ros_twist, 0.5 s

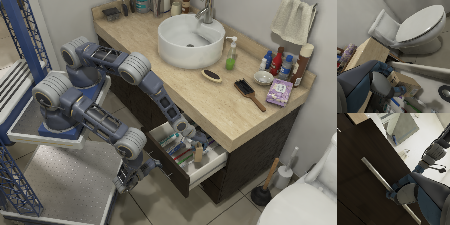R 587 -62 64, 54 54 -64, 45 45 77, 0, tips 13 35 103, 17 41 105, 4 36 102, -10 41 102. L 788 -27 183, -1 0 -100, -97 -26 1, 31, tips 13 -15 105, 18 -59 106, 3 -60 105, -11 -59 103. Camera 775 -931 1325, -10 70 -71, 99 15 0

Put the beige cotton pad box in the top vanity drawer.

right_twist: {linear: {x: 0.000, y: 0.000, z: 0.000}, angular: {x: 0.00, y: 0.00, z: 0.00}}
right_gripper: {position: 0.000}
right_thumb: {thumb_x: 0.000, thumb_y: 0.000, thumb_z: 0.000}
right_index: {index_x: 0.000, index_y: 0.000, index_z: 0.000}
right_middle: {middle_x: 0.000, middle_y: 0.000, middle_z: 0.000}
right_ring: {ring_x: 0.000, ring_y: 0.000, ring_z: 0.000}
left_twist: {linear: {x: -0.001, y: 0.000, z: -0.097}, angular: {x: 0.00, y: 0.00, z: 0.00}}
left_gripper: {position: 0.017}
left_thumb: {thumb_x: 0.000, thumb_y: 0.000, thumb_z: 0.000}
left_index: {index_x: 0.000, index_y: 0.000, index_z: 0.000}
left_middle: {middle_x: 0.000, middle_y: 0.000, middle_z: 0.000}
left_ring: {ring_x: 0.000, ring_y: 0.000, ring_z: 0.000}
